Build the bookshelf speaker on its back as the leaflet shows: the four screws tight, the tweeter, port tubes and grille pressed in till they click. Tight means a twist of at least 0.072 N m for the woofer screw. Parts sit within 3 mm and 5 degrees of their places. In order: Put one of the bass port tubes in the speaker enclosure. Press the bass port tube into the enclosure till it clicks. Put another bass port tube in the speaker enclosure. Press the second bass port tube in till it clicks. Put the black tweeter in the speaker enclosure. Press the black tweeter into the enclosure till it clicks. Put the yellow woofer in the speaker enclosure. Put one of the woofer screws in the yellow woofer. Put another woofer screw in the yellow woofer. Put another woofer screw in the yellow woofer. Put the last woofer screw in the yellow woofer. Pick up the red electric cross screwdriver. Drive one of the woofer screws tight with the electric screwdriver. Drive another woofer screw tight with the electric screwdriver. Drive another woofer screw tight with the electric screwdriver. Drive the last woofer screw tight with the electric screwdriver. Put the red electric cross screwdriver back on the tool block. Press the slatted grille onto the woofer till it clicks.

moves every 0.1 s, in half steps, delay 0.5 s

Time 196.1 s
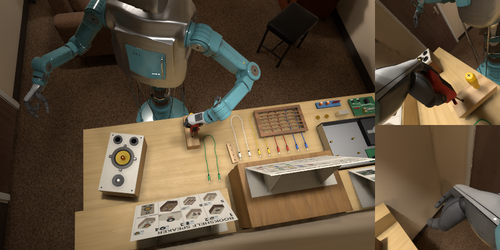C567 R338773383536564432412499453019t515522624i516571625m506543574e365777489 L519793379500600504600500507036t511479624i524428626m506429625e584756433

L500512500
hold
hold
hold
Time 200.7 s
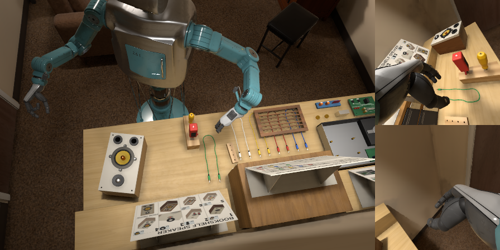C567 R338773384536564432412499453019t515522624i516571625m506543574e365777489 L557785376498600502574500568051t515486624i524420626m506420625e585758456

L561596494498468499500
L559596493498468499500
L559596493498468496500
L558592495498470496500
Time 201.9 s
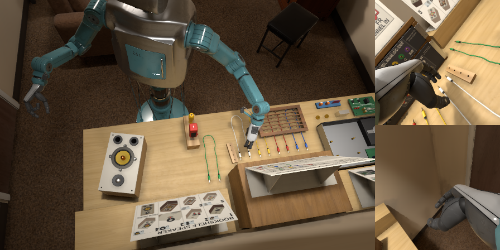C567 R338773383536564432412499453019t515522624i516571625m506543574e365777489 L597832372499600500511500599051t515486624i524420626m506420625e571773458

B500501501
B497508507
B493521519
B488536532
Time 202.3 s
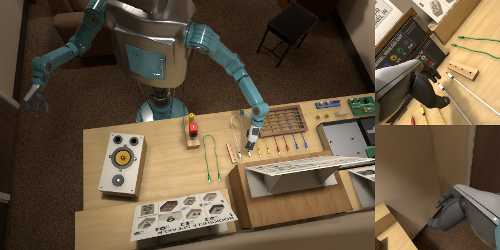C567 R338773384536564432412499453019t515522624i516571625m506543574e365777489 L598834372500600500508500600051t515486624i524420626m506420625e571773458

B484547542
B481552547
B481552546
B484547542
B488537533
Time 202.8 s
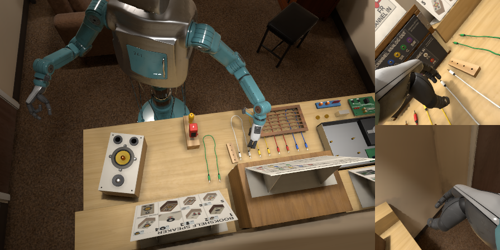C567 R347773379539564434414500449019t515522624i516571625m506543574e373777484 L607833377500600500504500600051t515486624i524420626m506420625e580773464

B492523521
B497508508
hold
hold
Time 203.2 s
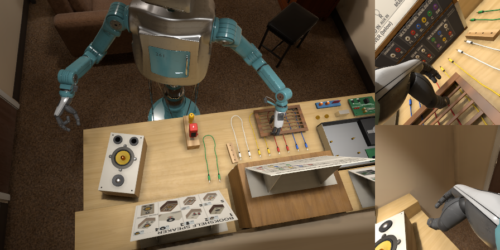C567 R381773366546564439420499439019t515522624i516571625m506543574e390777475 L640834396500600500492500600051t515486624i524420626m506420625e599773477

hold
hold
hold
hold
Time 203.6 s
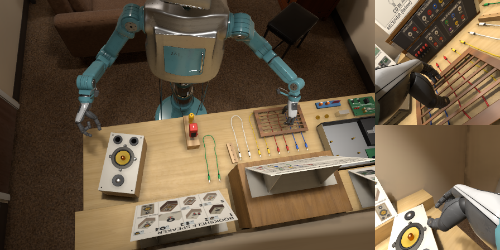C567 R402772361550564442425499434019t515522624i516571625m506543574e403777470 L657834409499600500485500599051t515486624i524420626m506420625e611773487

hold
hold
L502504501
L499516502
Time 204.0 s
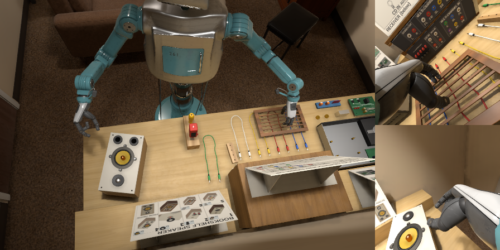C567 R400773361550564442425499434019t515522624i516571625m506543574e402777470 L656834408500600500486500599051t515486624i524420626m506420625e610773486

L497530505
L498544506
L498550506
L499544504500498500500
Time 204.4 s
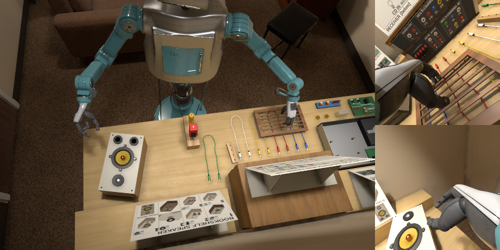C567 R400773361550564442425499434019t515522624i516571625m506543574e402777470 L656834408500600500486500599051t515486624i524420626m506420625e610773486

L499530502
L500514500
L499512502m500498501
hold
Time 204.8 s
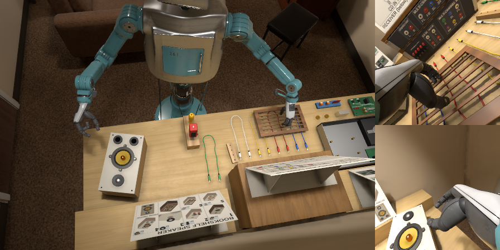C567 R400773361550564442425499434019t515522624i516571625m506543574e402777470 L656839409500600500486500599051t515486624i524420626m506420625e609774485

Lt500498501m500497502
Lm500496502
hold
Lm500495502
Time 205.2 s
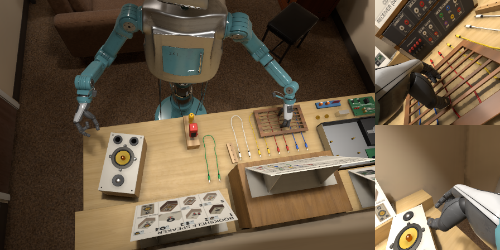C567 R400773362550564442425499434019t515522624i516571625m506543574e402777470 L656845410500600499485501599051t515487624i524420626m506422624e608776483

Lt500500499i500506500m500503501
Li500510500m500504501
Lt500499499i500500499m500499500
Lt501480498i499505499m500505499
Lt503462491i498512497m500512496
Lt505452484i498520495m499519494
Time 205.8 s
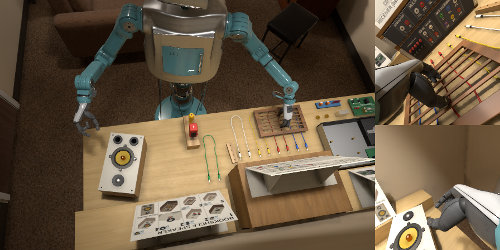C567 R400773362550564442425499434019t515522624i516571625m506543574e402777470 L656845410501600498485502599050t515487625i524421626m506422625e608776483

Li498521495m499520493
Lt505454482i498523494m499523492
hold
hold
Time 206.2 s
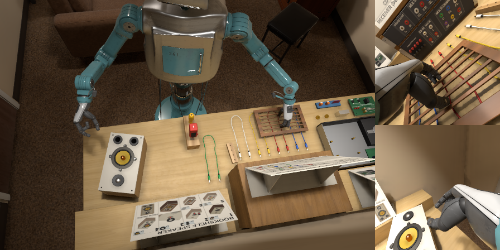C567 R400773361550564442425499434019t515522624i516571625m506543574e402777470 L656845410501600498485502599047t515486624i524424625m506424624e608776483

hold
L500496500
L500486500
L501474498t504455483
L500468500
L500468500t504456485i498522495m499522493
L500474500
L501484498
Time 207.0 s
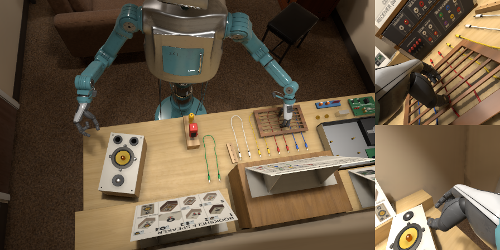C567 R400773361550564442425499434019t515522624i516571625m506543574e402777470 L656845410500600499485501599045t515484624i524424625m506424624e608776484

Lt504458486
Li498521495
Lt504459486m500521493
hold
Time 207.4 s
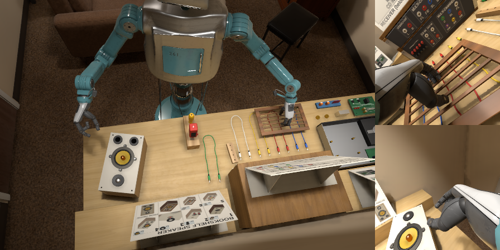C567 R400773361550564442425499434019t515522624i516571625m506543574e402777470 L656839410500600500485500599045t515484624i524424625m506424625e609774486

hold
hold
L488484496500504500500
L473466490500508500500
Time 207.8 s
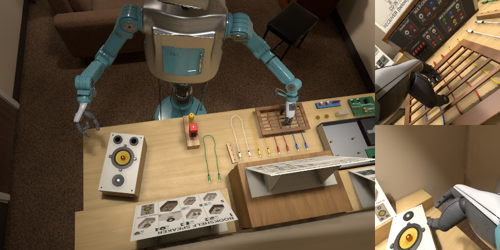C567 R400773361550564442425499434019t515522624i516571625m506543574e402777470 L656838410500600500485500599045t515484624i524424625m506424625e609774486

L454444485500514500500
L442426481500518500500
L435416478500520500500
L431414476500520500500
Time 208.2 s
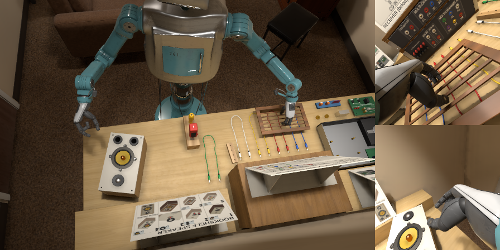C567 R400773361550564442425499434019t515522624i516571625m506543574e402777470 L655837409500600500486500599045t515484624i525424625m507424625e609774487

L430412474499520502500
L431410473499522502500
L431410473499522502500
L431412476500522500500
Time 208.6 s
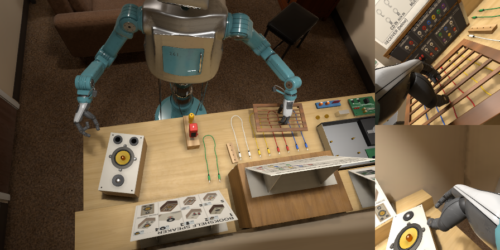C567 R400773361550564442425499434019t515522624i516571625m506543574e402777470 L646825406500600500495500600045t515484624i525424625m507424625e609772490

L431412476500522500500t505460487i497520495e527486473
L430412474499522502500
L428414473500522503500
L424420473502522501500
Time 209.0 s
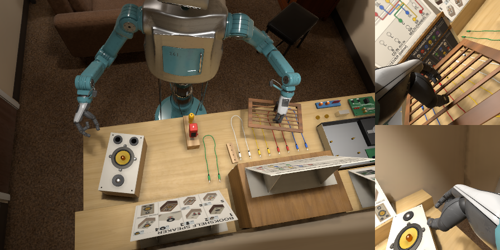C567 R400773361550564442425499434019t515522624i516571625m506543574e402777470 L631807401500600499510501599045t515484624i525424625m507424625e613769492

L416432470500524500500t503459486m498521493
L406446467499528502500
L401462464499530502500
L396478463499532502500
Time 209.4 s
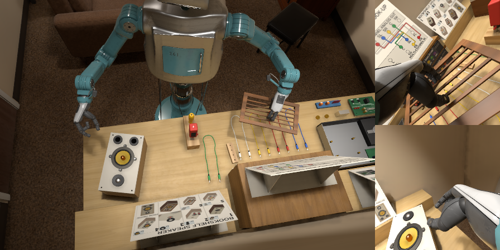C567 R400773361550564442425499434019t515522624i516571625m506543574e402777470 L617789396500600499525501597045t516484624i524424625m507424625e618765487

L393490461499534502500t503458486i498521495
L392496462499534502500e505478410
L393498461499532502500e482502404
L391500459498532503500e460524401
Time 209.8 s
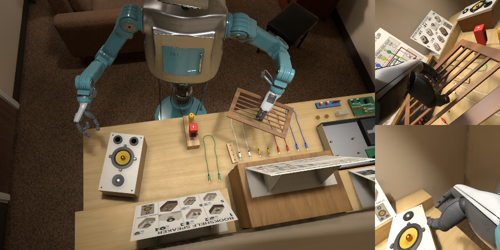C567 R400773361550564442425499434019t515522624i516571625m506543574e402777470 L599776389500600499543501590045t516484624i524424625m506424625e626759475

L390500458498532503500e442534399
L389500460498534503500
L389498460499534502500
L392498462499532502500
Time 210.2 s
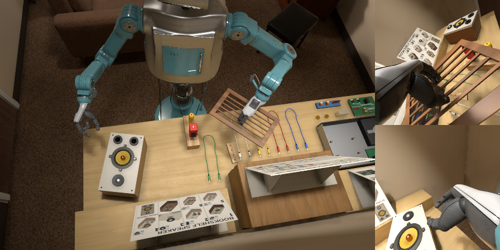C567 R400773361550564442425499434019t515522624i516571625m506543574e402777470 L574774381501600499565500576045t516484624i524424625m506424625e629753452

L396498463497530500500
L404498466497528500500t502458486
L425498474499522502500
L448498483499516502500
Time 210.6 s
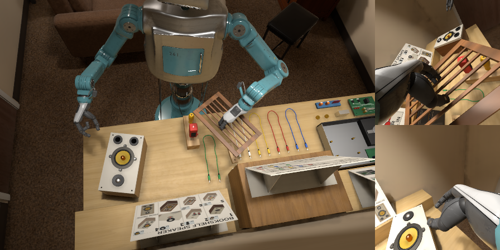C567 R400773361550564442425499434019t515522624i516571625m506543574e402777470 L554774374499600499579501561045t516484624i524424625m506424625e620758437

L476500493
L492498497
hold
hold
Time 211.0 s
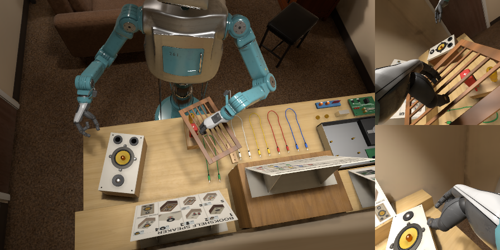C567 R400773361550564442425499434019t515522624i516571625m506543574e402777470 L534774366499600499590501543045t516484624i524424625m506424625e603760420

hold
B501498496
B502495486
B504490472
B506484457
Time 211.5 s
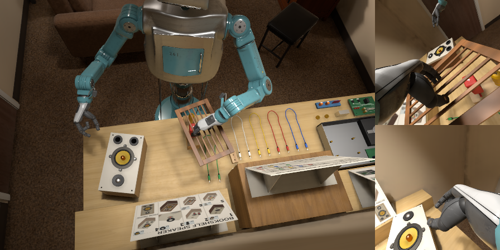C567 R400773361550564442425499434019t515522624i516571625m506543574e402777470 L529774364499600498592502539045t515484624i524424625m506424625e598760415

B508479445
Lt502458486m500521492 B510476436
B510475430
B510474428
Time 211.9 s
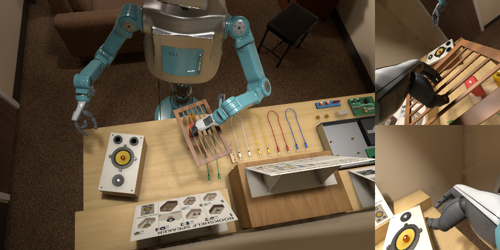C567 R396773364548564441423499436019t515522624i516571625m506543574e401777471 L525774363498600498593502536045t515484624i524424625m506424625e596760414

B509475430
B509476435
B508479444
B507484455
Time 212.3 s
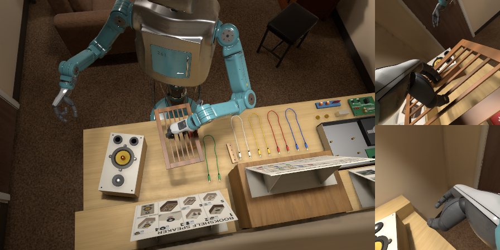C567 R367773382537564433413499451019t515522624i516571625m506543574e392777485 L494774359498600498598502519045t515484624i524424625m506424625e576760398

L503500500 B505489468
B502494482
hold
hold
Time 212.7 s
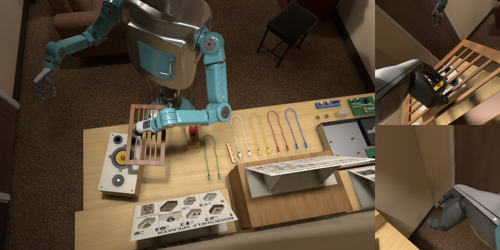C567 R339773409523564427405499469019t515522624i516571625m506543574e385777506 L458774361498600499600502499045t514484624i524425625m507424625e545760382

Lt504459486i498520495
hold
hold
hold
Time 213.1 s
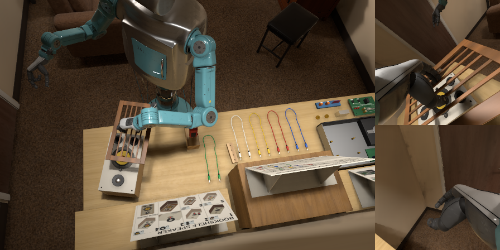C567 R329773422517564425403499478019t515522624i516571625m506543574e383777517 L444774364498600499600502491045t514484624i524425625m507424625e529760376

hold
Lt505459486
hold
hold
